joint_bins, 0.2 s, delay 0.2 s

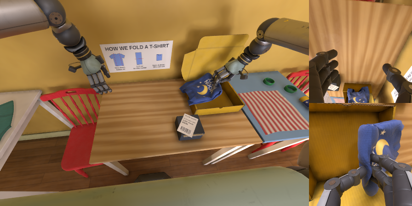R joints 112 51 -131 63 -66 44 15, 606 -435 146, 4 38 -92, -1 92 38, 0, tips 0 4 138, 23 25 146, 0 16 150, -23 24 147. L joints 117 38 -113 92 -71 29 -33, 581 184 224, 0 -24 -97, 100 1 0, 90, tips 0 54 145, 23 -53 146, 0 -53 147, -23 -53 147. Torso joints 685. Base. Head -6 53. Camera 130 -8 624, 60 -6 -80, -10 -99 0

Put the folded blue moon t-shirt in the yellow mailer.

124 129 127 122 132 129 124 0 128 128 128 128 128 128 128 128 128 128 128 128 128 128 128 128 128 128 128 182 128 128 128 128 128 128 128 128 128 128 128 128 128 128 128 128 128 128
